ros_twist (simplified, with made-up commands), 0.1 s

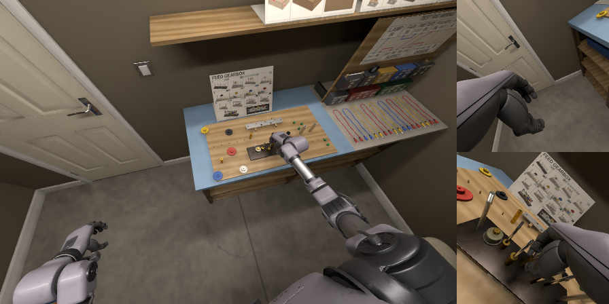R 500 -509 65, 10 -5 -99, 99 -12 11, 11, tips 15 34 125, 22 61 125, 5 60 126, -11 55 122, -30 56 109. L 441 389 206, 0 0 -100, -100 0 0, 44, tips 15 -18 124, 23 -76 126, 5 -76 125, -13 -76 122, -34 -77 109. Base. Head -29 62. Camera 216 -32 871, 41 -23 -88, -49 -87 0

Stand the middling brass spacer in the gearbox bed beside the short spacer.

right_twist: {linear: {x: 0.010, y: 0.006, z: 0.099}, angular: {x: 0.00, y: 0.00, z: 0.00}}
right_gripper: {position: 0.022}
right_thumb: {thumb_x: 0.000, thumb_y: -0.041, thumb_z: -0.009}
right_index: {index_x: 0.010, index_y: 0.055, index_z: 0.000}
right_middle: {middle_x: 0.000, middle_y: 0.056, middle_z: -0.009}
right_ring: {ring_x: -0.011, ring_y: 0.047, ring_z: 0.000}
right_little: {little_x: -0.002, little_y: 0.027, little_z: 0.000}
left_twist: {linear: {x: 0.000, y: 0.000, z: 0.000}, angular: {x: 0.00, y: 0.00, z: 0.00}}
left_gripper: {position: 0.044}
left_thumb: {thumb_x: 0.000, thumb_y: 0.000, thumb_z: 0.000}
left_index: {index_x: 0.000, index_y: 0.000, index_z: 0.000}
left_middle: {middle_x: 0.000, middle_y: 0.000, middle_z: 0.000}
left_ring: {ring_x: 0.000, ring_y: 0.000, ring_z: 0.000}
left_little: {little_x: 0.000, little_y: 0.000, little_z: 0.000}
cmd_vel: {linear: {x: 0.000, y: 0.000}, angular: {z: 0.00}}
head: {pan: 0.00, tilt: 0.00}
